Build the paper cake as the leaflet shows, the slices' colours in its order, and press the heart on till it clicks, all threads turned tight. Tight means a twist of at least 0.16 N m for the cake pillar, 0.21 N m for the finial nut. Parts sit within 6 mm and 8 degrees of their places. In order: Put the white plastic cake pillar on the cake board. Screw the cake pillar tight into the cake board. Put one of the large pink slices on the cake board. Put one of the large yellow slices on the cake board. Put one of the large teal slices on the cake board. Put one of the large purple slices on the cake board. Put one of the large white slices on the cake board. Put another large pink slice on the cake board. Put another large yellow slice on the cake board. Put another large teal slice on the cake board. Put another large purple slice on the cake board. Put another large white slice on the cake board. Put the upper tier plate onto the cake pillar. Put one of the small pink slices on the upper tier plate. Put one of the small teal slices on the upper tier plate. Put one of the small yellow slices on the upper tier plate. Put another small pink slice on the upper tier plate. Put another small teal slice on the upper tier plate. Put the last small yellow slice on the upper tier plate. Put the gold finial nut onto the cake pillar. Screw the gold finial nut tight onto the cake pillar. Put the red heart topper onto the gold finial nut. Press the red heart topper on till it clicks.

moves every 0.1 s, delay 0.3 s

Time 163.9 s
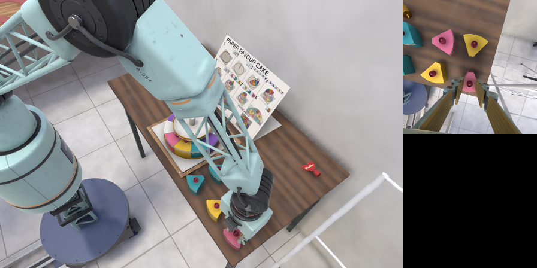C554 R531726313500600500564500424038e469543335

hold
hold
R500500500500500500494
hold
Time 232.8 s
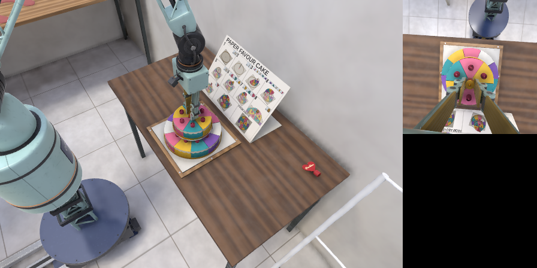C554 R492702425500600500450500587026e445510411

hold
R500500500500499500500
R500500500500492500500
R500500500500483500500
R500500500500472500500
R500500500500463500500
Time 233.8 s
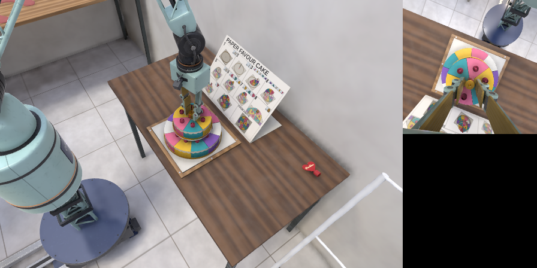C554 R491702425500600500417500555036e445510411

R500500500500459500500
R500500500500459500500
R500500500500459500500
R500500500500459500500
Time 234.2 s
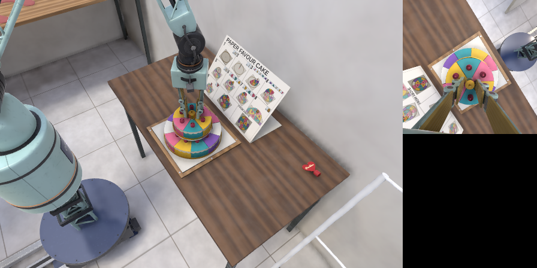C554 R491702425500600500400500497036e445510412

R500500500500459500500
R501500500500459500500
R501500500500459500500
R500500499500459500500
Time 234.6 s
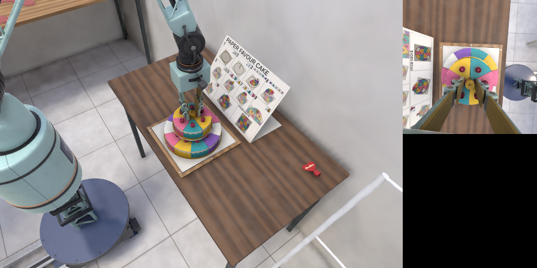C554 R491702426500600500420500440036e445510412

R499500499500459500500
R500500500500459500500
R500500501500459500500
R500500500500459500500
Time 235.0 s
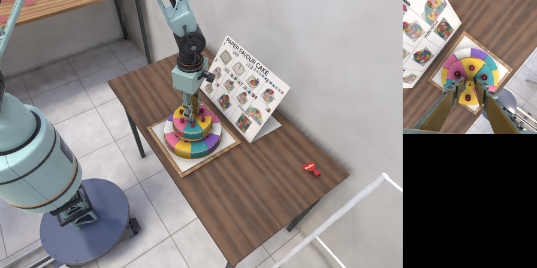C554 R492702425500600500469500405036e445510411

R500500500500459500500
R500500500500459500500
R500500500500459499500
R500500500500459499500
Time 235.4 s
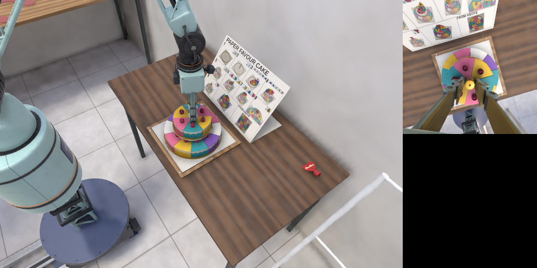C554 R492702425500600500530500405036e445510411

R500500500500459500500
R500500500499459500500
R500500500500459500500
R500499500500459500500
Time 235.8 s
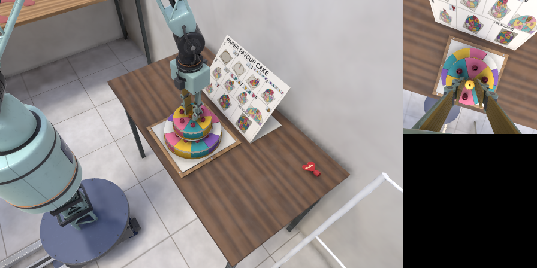C554 R491702425500600500580500439036e445510411

R501500499500459500500
R500500500500459500500
R500500500500459500500
R500500500500460500500
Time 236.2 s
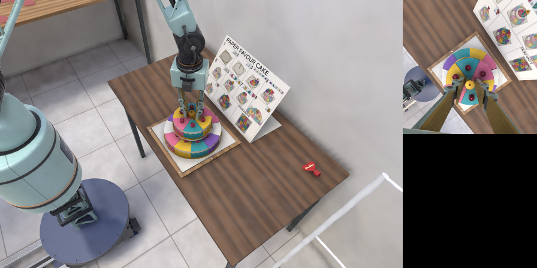C554 R492702425500600500600500496036e445510411

R500500500500459500500
R500500500500459500500
R500500500500459500500
R500500500500459500500
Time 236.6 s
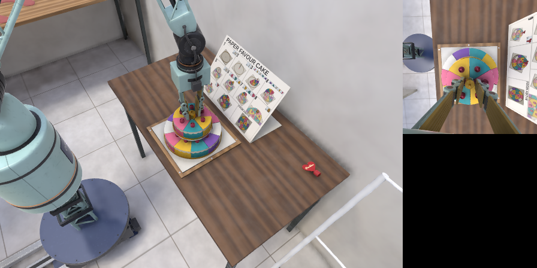C554 R492702425500600500584500554036e445510411

R500500500500459500500
R500500500500461500500
R500500500500468500500
R500500500500477500464
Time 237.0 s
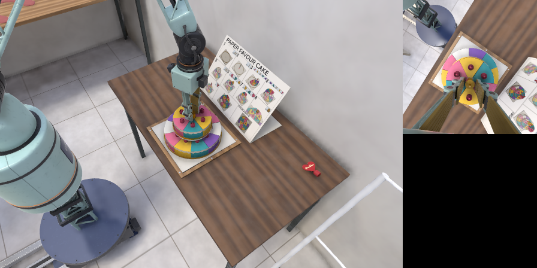C554 R492702425500600500537500593036e445510411

R500500500500488500500
hold
hold
hold
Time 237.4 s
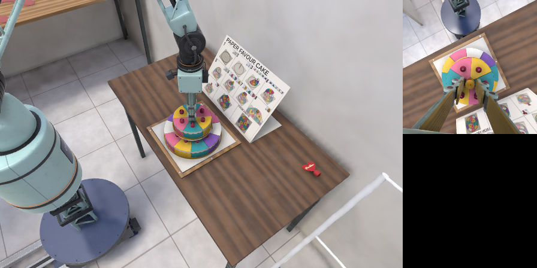C554 R492702425500600500495500600032e445510412

hold
hold
hold
R500500500500508500500
R499501500500518500500
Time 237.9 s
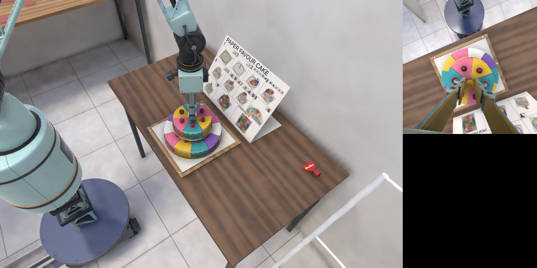C554 R492702425500600500494500600026e445510412

R499501500500529500500
R500501500500537500500
R500501500500541500500
R500501500500542500500
